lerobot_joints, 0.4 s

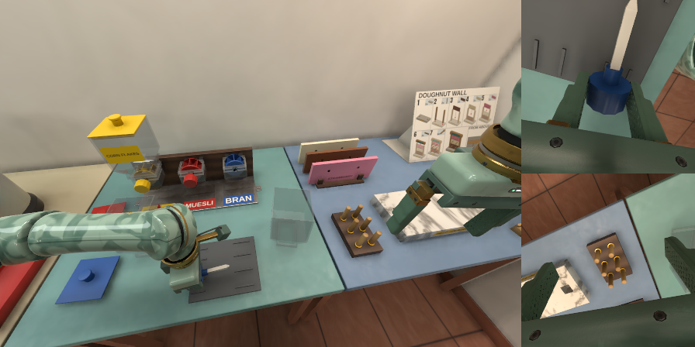R joints 122 67 -85 136 -110 126 -152, 334 -258 1062, 0 0 -100, 0 100 0, 110. L joints 72 46 -86 135 100 -112 -130, 335 161 823, 0 0 -100, -96 -27 0, 38. Torso joints 268. Base. Camera 178 2 1309, 73 2 -68, 3 -100 0
{"right_j1.pos": 122.1, "right_j2.pos": 66.8, "right_j3.pos": -84.6, "right_j4.pos": 136.3, "right_j5.pos": -109.9, "right_j6.pos": 125.8, "right_j7.pos": -152.1, "right_grip.pos": 100, "left_j1.pos": 72.2, "left_j2.pos": 46.2, "left_j3.pos": -86.4, "left_j4.pos": 134.5, "left_j5.pos": 100.5, "left_j6.pos": -111.9, "left_j7.pos": -130.3, "left_grip.pos": 35, "t1.pos": 268.3, "forward.pos": 0.0, "left.pos": 0.0, "turn_left.pos": 0.0}

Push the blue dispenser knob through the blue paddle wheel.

{"right_j1.pos": 122.1, "right_j2.pos": 66.8, "right_j3.pos": -84.6, "right_j4.pos": 136.3, "right_j5.pos": -109.9, "right_j6.pos": 125.8, "right_j7.pos": -152.1, "right_grip.pos": 100, "left_j1.pos": 83.6, "left_j2.pos": 37.7, "left_j3.pos": -86.2, "left_j4.pos": 120.6, "left_j5.pos": 111.5, "left_j6.pos": -112.1, "left_j7.pos": -104.3, "left_grip.pos": 30, "t1.pos": 268.3, "forward.pos": -0.1, "left.pos": 0.0, "turn_left.pos": 0.0}
